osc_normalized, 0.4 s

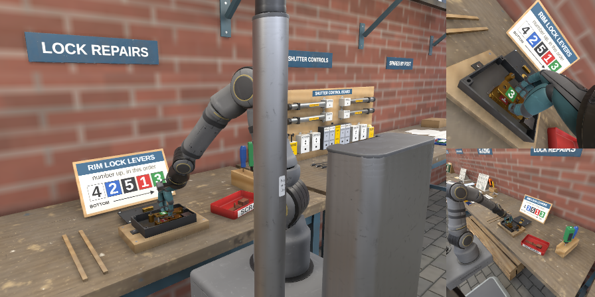R 463 98 962, 1 1 -100, 100 0 1, 24, tips 13 21 104, 20 57 105, 5 57 106. Base. Camera -392 490 1352, 79 -58 -20, -59 -81 -3

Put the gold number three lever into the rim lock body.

[0.001, 0.001, -0.006, 0.000, 0.000, 0.000, 0.78, 0.000, 0.000, 0.000, 0.000, 0.000, 0.000, 0.000, 0.000, 0.000, 0.000, 0.000, 0.000]
